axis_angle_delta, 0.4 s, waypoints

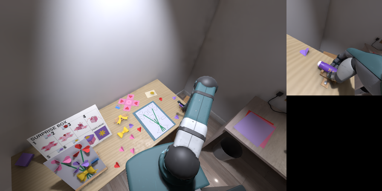R 500 -385 30, 34 12 -93, 36 -93 1, 19, tips 16 30 124, 21 64 125, 4 64 125. Base. Camera 13 151 962, 61 -17 -78, -28 -96 0

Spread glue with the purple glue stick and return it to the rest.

position: 0.0 0.0 -0.2; rotation: -0.84 0.48 -0.27 0.1; gripper: 0.4; thumb: 0.0 0.4 -0.1; index: 0.0 -0.4 -0.1; middle: 0.0 -0.2 0.0
base: 0.0 0.0 0.0
